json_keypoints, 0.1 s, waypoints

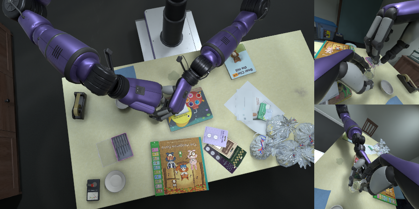R 713 -338 203, -2 -2 -100, 29 96 -3, 17, tips 27 57 218, 42 101 219, 11 100 219, -18 73 103, -38 72 94. L 712 -332 84, -15 -83 -53, -98 17 0, 44, tips 27 -47 217, 42 -117 219, 11 -119 219, -18 -74 98, -39 -73 89. Camera 985 -352 1157, -24 6 -97, 22 98 0
{"right": {"points": [714.8, -335.4, 322.7, 707.7, -355.7, 203.3, 718.4, -320.4, 202.3], "thumb": [26.8, 57.4, 217.9], "index": [41.7, 100.6, 219.4], "middle": [11.0, 100.5, 219.1], "ring": [-17.6, 72.7, 103.4], "little": [-38.2, 71.6, 94.0]}, "left": {"points": [729.7, -231.8, 147.3, 680.5, -326.4, 83.5, 743.9, -337.6, 83.6], "thumb": [27.2, -47.2, 217.1], "index": [41.8, -116.9, 219.2], "middle": [10.9, -118.6, 218.6], "ring": [-17.9, -74.2, 98.1], "little": [-38.7, -73.1, 88.9]}}

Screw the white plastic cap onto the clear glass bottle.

{"right": {"points": [712.5, -337.8, 321.0, 703.3, -345.1, 201.0, 720.9, -330.9, 201.0], "thumb": [26.9, 63.0, 216.9], "index": [40.7, 99.3, 219.2], "middle": [11.0, 98.3, 218.4], "ring": [-17.9, 73.1, 103.0], "little": [-37.0, 70.6, 94.8]}, "left": {"points": [728.8, -232.0, 145.8, 687.4, -328.0, 81.8, 736.6, -336.3, 81.8], "thumb": [28.6, -73.0, 210.5], "index": [39.6, -104.4, 216.5], "middle": [10.3, -106.0, 214.6], "ring": [-18.3, -74.8, 97.6], "little": [-37.6, -73.2, 88.8]}}
